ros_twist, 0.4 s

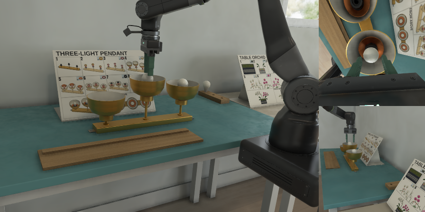R 492 325 218, 0 0 -100, 98 -22 0, 51. Base. Camera -500 825 416, 83 -47 -29, -47 -88 6

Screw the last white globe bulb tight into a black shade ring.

twist: {linear: {x: 0.083, y: -0.149, z: 0.040}, angular: {x: 0.00, y: 0.00, z: 0.52}}
gripper: {position: 0.055}
cmd_vel: {linear: {x: 0.000, y: 0.000}, angular: {z: 0.000}}
